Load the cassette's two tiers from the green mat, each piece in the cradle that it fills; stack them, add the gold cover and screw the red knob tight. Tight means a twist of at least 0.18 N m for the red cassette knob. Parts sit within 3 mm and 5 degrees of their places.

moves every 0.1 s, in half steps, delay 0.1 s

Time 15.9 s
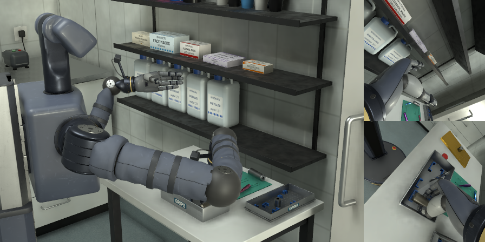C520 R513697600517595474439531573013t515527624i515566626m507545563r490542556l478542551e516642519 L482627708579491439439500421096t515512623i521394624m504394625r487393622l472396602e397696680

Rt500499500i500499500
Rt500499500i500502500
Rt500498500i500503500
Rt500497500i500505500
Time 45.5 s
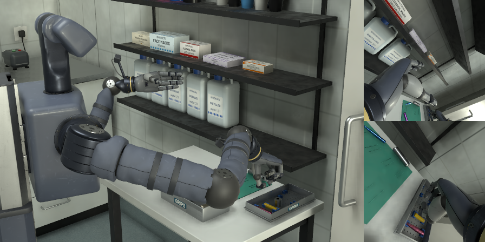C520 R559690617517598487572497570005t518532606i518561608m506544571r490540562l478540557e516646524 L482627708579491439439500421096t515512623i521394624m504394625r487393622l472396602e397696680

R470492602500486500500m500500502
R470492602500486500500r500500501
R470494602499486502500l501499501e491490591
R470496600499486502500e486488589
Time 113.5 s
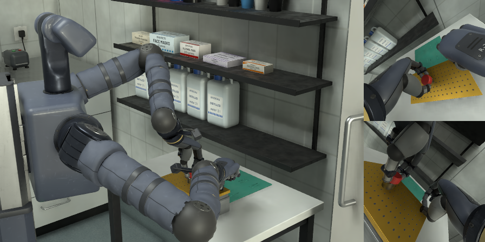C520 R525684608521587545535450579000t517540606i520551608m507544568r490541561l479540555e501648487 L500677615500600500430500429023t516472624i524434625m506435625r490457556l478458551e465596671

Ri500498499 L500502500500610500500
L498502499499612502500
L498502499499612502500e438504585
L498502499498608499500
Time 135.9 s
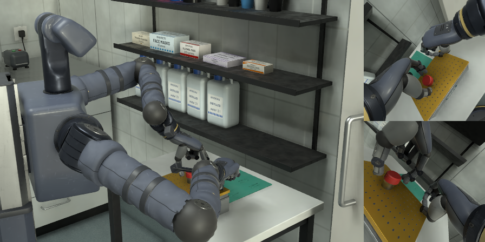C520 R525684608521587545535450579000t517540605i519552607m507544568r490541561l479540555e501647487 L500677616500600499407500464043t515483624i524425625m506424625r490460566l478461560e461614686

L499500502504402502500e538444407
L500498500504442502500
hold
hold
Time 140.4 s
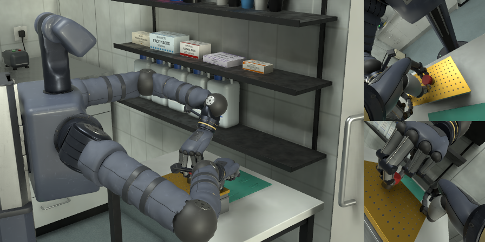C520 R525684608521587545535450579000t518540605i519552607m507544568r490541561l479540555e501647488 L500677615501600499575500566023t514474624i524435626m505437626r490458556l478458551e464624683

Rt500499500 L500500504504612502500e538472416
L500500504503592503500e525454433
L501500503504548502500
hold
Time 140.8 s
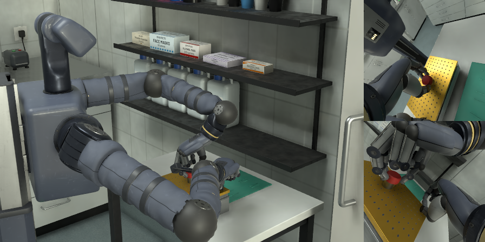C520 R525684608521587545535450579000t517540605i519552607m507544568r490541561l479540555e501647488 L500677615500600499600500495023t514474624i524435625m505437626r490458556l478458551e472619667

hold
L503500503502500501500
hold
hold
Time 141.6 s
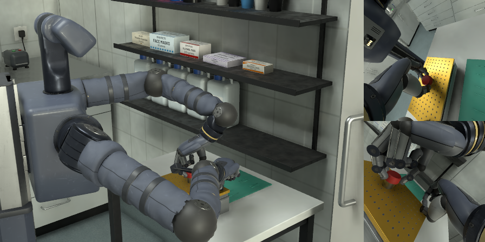C520 R525684608521587545535450579000t517540605i519552607m507544568r490541561l479540555e501647487 L499677615500600500599500488023t513474624i524436625m505437626r490458556l478458551e472620665

L503500503500498500500t500497500i500501500m500502500r500499500
L502500505502496501500t500501500i500499500m500499500r500501500
L502500505502496501500t500502500i500497500m500498500r500501500
L503500503502492501500t500503500i500497500m500497500
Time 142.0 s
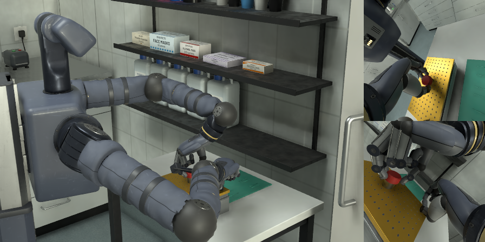C520 R525684608521587545535450579000t517540605i519552607m507544568r490541561l479540555e501647487 L500677616500600500599500490026t513476625i524434626m505435626r490458556l478458551e472623666

L501500503500482500500t501505500i500494500m500494500r500500501l500500501
L501500503500462500500t501507500i500492500m500488499r500500503l500501503
Rt500501500 L499500502500430500500t501505500m501489499r500501503l501503504e481508546
L500500500499402502500t501502500m501494499r500501507l500501504
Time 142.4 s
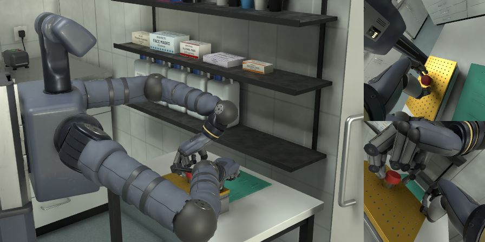C520 R525684608521587545535450579000t517540605i519552607m507544568r490541561l479540555e501647487 L500677616501600500599499511040t514481625i524427626m505426626r490458558l478459552e471624669

L500500500499390502500m501500500e459504580
L500500500498388499500l500500502
L499498502498388499500r500500502l501500502e438494589
L499498502498388499500r500500502
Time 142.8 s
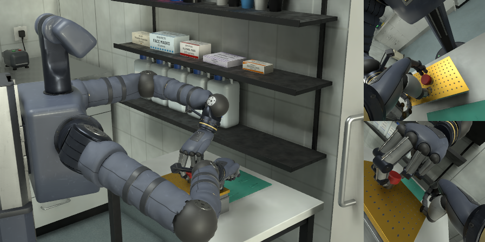C520 R525684608521587545535450579000t517540605i519552607m507544568r490541561l479540555e501647487 L500677616501600501561499579043t514482625i524425626m506424626r490459564l478460556e463625684

L498498499498386499500l500500502e434472573
L499500497498392499500
L500498500498408499500
L500498500498422499500l501500501e468442521
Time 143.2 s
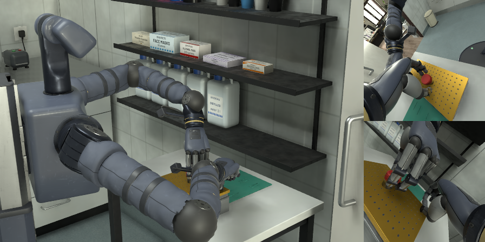C520 R525684608521587545535450579000t517540605i519552607m507544568r490541561l479540555e501647487 L500677616500600501478499598043t514482625i524425626m506424626r490459566l478460558e448617701

L498500499498428499500
L499500497498434499500
L499500497500438500500l500501501e497438486
L500500500500438500500
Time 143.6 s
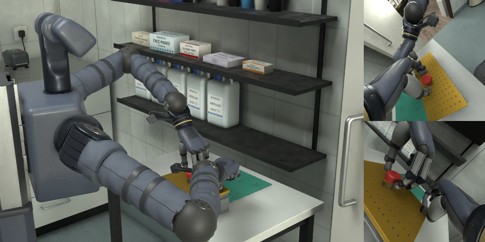C520 R525684608521587545535450579000t517540605i519552607m507544568r490541561l479540555e501647487 L500677616500600500439500579043t514482625i524425626m506424626r490459566l479460559e446607701

L500500500500434500500
L500500500500426500500
L503498499498420499500
L503500499498408499500e546504456
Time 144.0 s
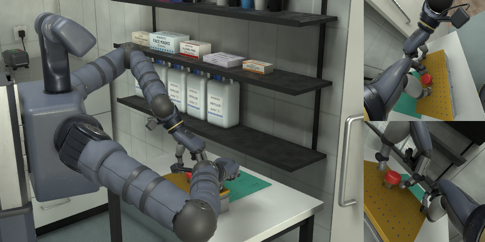C520 R525684608521587545535450579000t517540605i519552607m507544568r490541561l479540555e501647487 L500677616500600500408500539043t514482625i524425626m506424626r490459566l479461560e448602698

L503500499500396500500
L503500499502390501500e568498417
L501500498502388501500
L500500500502386501500e559508407
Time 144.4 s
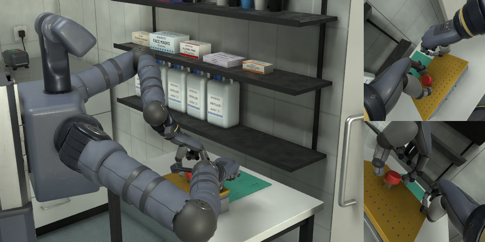C520 R525684608521587545535450579000t517540605i519552607m507544568r490541561l479540555e501647487 L500677616500600499406500465043t514482625i524425626m506424626r490459566l479461560e459603686

L500502500502388501500
Rt501500500 L498502499502420501500
L498500499501464503500
hold
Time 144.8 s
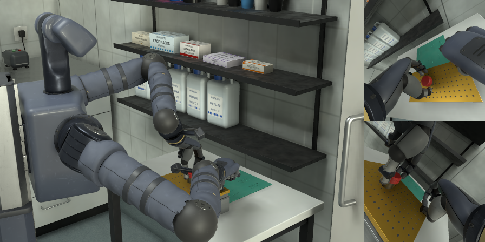C520 R525684608521587545535450579000t518540605i519552607m507544568r490541561l479540555e501647488 L500677616501600500448501415043t514482625i524425626m506424626r490459566l479461560e469606670

hold
Lt501498500i500502500m500502500
Lt501495500i500506500m500506500
Lt500495500
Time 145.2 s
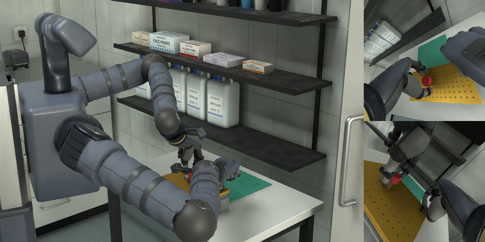C520 R525684608521587545535450579000t518540605i519552607m507544568r490541561l479540555e501647487 L500677616500600500449500414039t515481625i524427626m506426626r490459566l479461560e469607669

Lt500495500i500506500m500506500
Lt500495500i500506500m500506500
Lt500495500i500506500m500506500
Lt500501500i500506500m500506500
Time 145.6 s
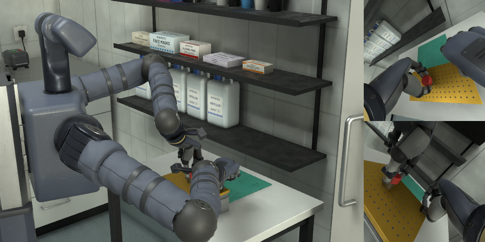C520 R525684608521587545535450579000t518540605i519552607m507544568r490541561l479540555e501647487 L500677616500600500449500414027t515476625i524434626m506433626r490459566l479461560e469607669

Lt500497499i499502499m500502499
Lt501486496i498506498m500506497r500500499l500499498
Lt502474492i498510496m499510495r500500497l501500497
Lt503470490i498514496m499513495
L499502502500512500500r500500497l501499497
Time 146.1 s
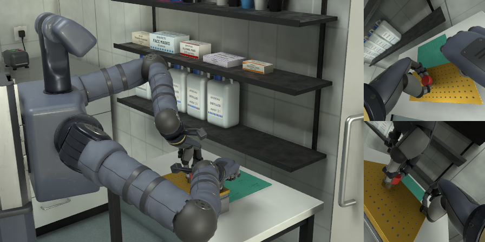C520 R525684608521587545535450579000t518540605i519552607m507544568r490541561l479540555e501647487 L500677616500600500449500414024t515474624i524436625m506435625r490459564l479461558e469607669

L499504502500528500500i498514496m500513495r500500497l501500497
L499504502500554500500e481482531
L499504502500582500500t501472490r500500497l500500498
L499504502499600502500
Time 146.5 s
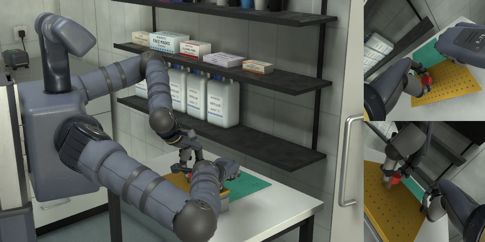C520 R525684608521587545535450579000t518540605i519552607m507544568r490541561l479540555e501647487 L500677616501600501426501433023t516474624i524436625m506436625r491460561l480461554e467605672

L499504502499604502500r500499497l500500498e444494585
L499504502499604502500
L499504502499604502500r499499498l500499498e436500578
L499504502500598500500
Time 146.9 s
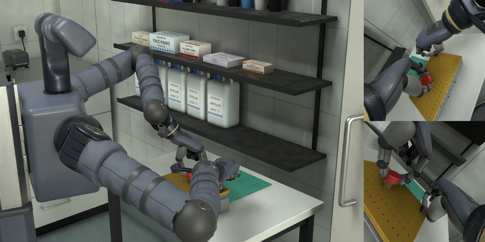C520 R525684608521587545535450579000t518540605i519552607m507544568r490541561l479540555e501647487 L500677616500600501401500512022t516473624i524436625m506436625r490459557l479460552e453603692

L498504504499590502500e455482538
L498504504499582502500t500473490r500499499l500499499e467468517
L498504504497570501500
L500504504497560501500
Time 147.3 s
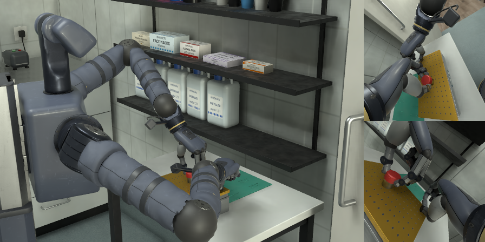C520 R525684608521587545535450579000t518540605i519552607m507544568r490541561l479540555e501647487 L500677616500600501421500562022t516473624i525436625m506435625r490458557l478459551e447599697

L501504503499556502500e499526513
L501504503502558501500e502560522
L500504504500562500500
L500504504499566502500
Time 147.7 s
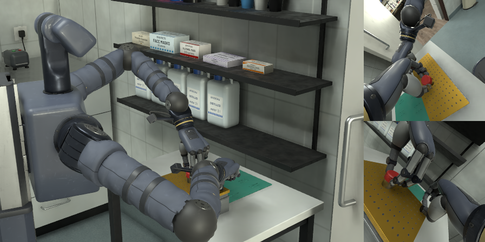C520 R525684608521587545535450579000t518540605i519552607m507544568r490541561l479540555e501647487 L500677616501600500454500589022t516473624i525436626m506435625r490458556l478459551e446604700

L501504503501574503500
L501504503501588503500
L501504503502600501500e551542454
L501504503502604501500
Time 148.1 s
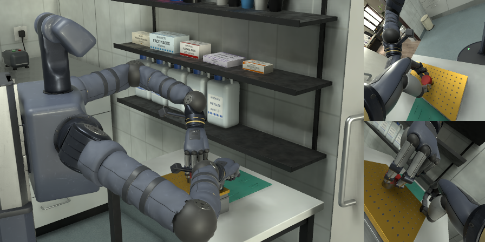C520 R525684608521587545535450579000t518540605i519552607m507544568r490541561l479540555e501647487 L500677616501600500520500598022t517473624i524436626m506435625r490458556l478459551e454620696

L501504503502606501500e562516426
L501502503501606503500t497474491i497515495r500499499
L501502503502596501500
L501502503502572501500e534498443
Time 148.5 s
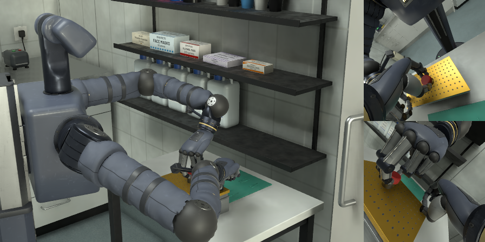C520 R525684608521587545535450579000t518540605i519552607m507544568r490541561l479540555e501647487 L500677616500600499577500564021t520472624i524435626m506436625r490457556l478459551e463623684

L501502503502552501500t494475491
L500502504502542501500
L501502503502534501500t491475491m500510496
L501502503503520499500
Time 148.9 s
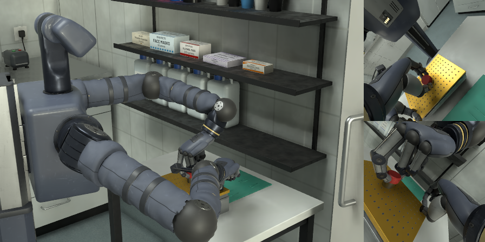C520 R525684608521587545535450579000t518540605i519552607m507544568r490541561l479540555e501647488 L500677616500600499596501530021t522472624i523435626m505437625r490457556l478459551e469623673

Lt489475491m501510496
hold
Lt487475491
R501498498500502500500t500499500i501500500 Lt493485496i500510497m500506498
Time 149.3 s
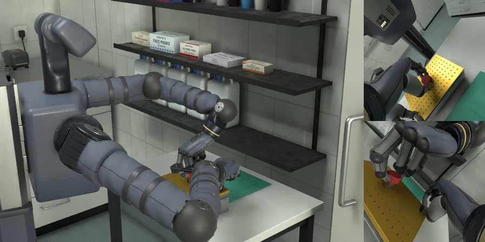C520 R525684608521587545535450579000t518540605i519552607m507544568r490541561l479540555e501647487 L500677616500600500596500527021t521472624i523435626m506437625r490457556l478459551e470623673

R503482493500504500500t500494502i500505501m500500502r500500501l500500502 Lt499497500i500502500m500501500
R504464484499506502500t499489501i498513501m499500505r500499503l500499503 L501494503t500501500i500499500m499499500
R508450471497508501500t499488501i497516500m499500506r500499505l500498503 L501476503t500502500i499497500m500498500
R509442456497510501500t500490501i498511500r500499503l500499503 L498460506500496500500t500503499i499497499m500497499e494474509
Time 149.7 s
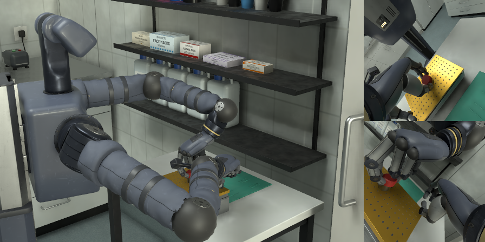C520 R526679606522587544539451578004t517533606i519560608m506543572r490540563l479539557e500645486 L500677616500600500596500527025t522474624i523433626m505435626r490457556l478459551e470623673

R511438442497512503500t500495500r500500502 L495452513499482502500t499506499i499494499m500495499r500501501l500501501
R513436432495514502500 L490458524498468504500t497511500i500488500m501487500r500501502l501503503
R516438429495514502500 L488466536498458506500t495509501i501490500r500501505l500502505
R516442433495514502500t500501500 L485470548496452505500r500501504
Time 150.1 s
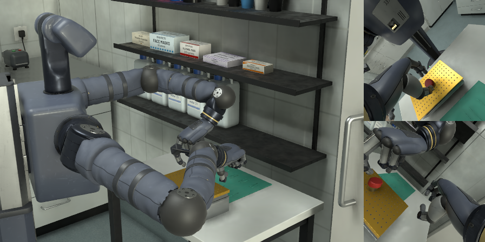C520 R528666592525589539546454575015t517526606i517568608m506544575r490540566l479539559e495635477 L499667620499600499591501542042t520482624i523424626m505425625r490458557l479461552e467618677

R517450438495514502500 L482472555496448505500t497502500r500501506l500500503e445490577
R514456443497512503500i500499500 L478472560495444507500r500501505l500499503e433486581
R509464450497510503500 L477474562493440506500t499500500r500501505l501499503e421490583
R505474461 L478476565494440504500r500500502l501500502
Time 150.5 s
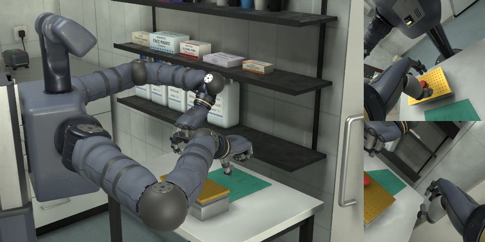C520 R532655579526590534554457572014t517526606i517568608m506544575r490540566l479539559e486627468 L495661632496600495567506574050t516485624i523421625m506421625r490460564l478461557e456616693

R503486482499502502500 L477478566494440504500r500500501
L476480566494440504500l500501501
L478482565493440501500e399500558
L478482560493444501500l500500501e401494546
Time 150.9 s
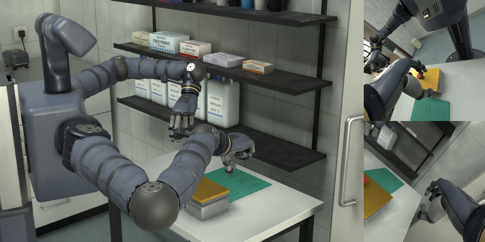C520 R532653575526591533556458571014t517527606i517567608m506544575r490540566l479539559e482625465 L490657645497599489528511595050t516485625i523420625m506421625r490460566l479461559e436616709

L478484554493448501500
L480488548494454500500
L485490543496460498500
L488492534497470501500
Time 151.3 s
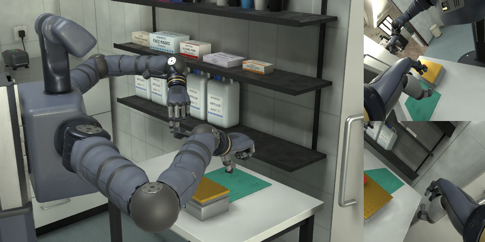C520 R532653575526591533556458571014t517527606i517567608m506544575r490540566l479539559e482626465 L486653658503599484487516598050t516485625i523420625m506421625r490460566l479461559e412617719

L495496517497486501500
hold
R501502498 L500500500500500500500
hold
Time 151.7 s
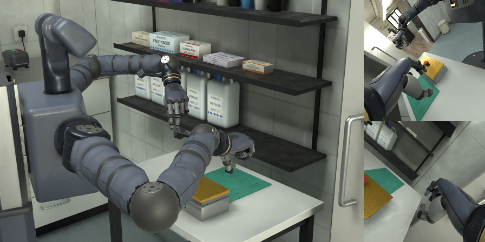C520 R532653575526591533556458571014t517527606i517567608m506544575r490540566l479539559e482626465 L485653660503598483481518597050t516485625i523420625m506421625r490460566l479461559e409617720

hold
L500500500
hold
hold
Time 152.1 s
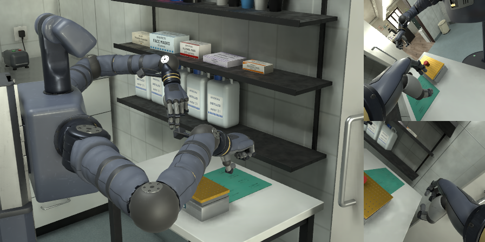C520 R532653575526591533556458571014t517527606i517567608m506544575r490540566l479539559e482626465 L485653660503598483481518597050t516485625i523420625m506421625r490460566l479461559e409617720

hold
hold
hold
hold
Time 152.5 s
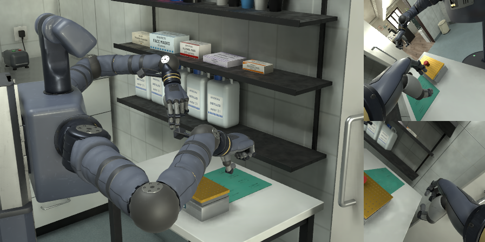C520 R532653575526591533556458571014t517527606i517567608m506544575r490540566l479539559e482626465 L485653660503598483481518597050t516485625i523420625m506421625r490460566l479461559e409617720

hold
hold
hold
